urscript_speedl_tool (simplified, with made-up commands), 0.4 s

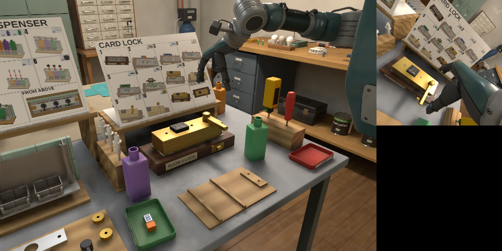R 73 229 773, -1 100 0, -64 0 77, 96, tips 15 -12 123, 24 105 124, 6 106 125, -10 40 70, -21 38 65. Camera 1288, -1 44 90, 100 1 0

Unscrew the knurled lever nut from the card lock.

speedl(in_tool([-0.019, 0.032, 0.029, 0.00, 0.00, 0.00]), a=5)
rq_move(27)
set_thumb([0.001, 0.023, 0.002])
set_index([0.001, -0.033, 0.003])
set_middle([0.001, -0.026, 0.000])
set_ring([0.000, 0.002, -0.005])
set_little([0.000, 0.002, -0.003])
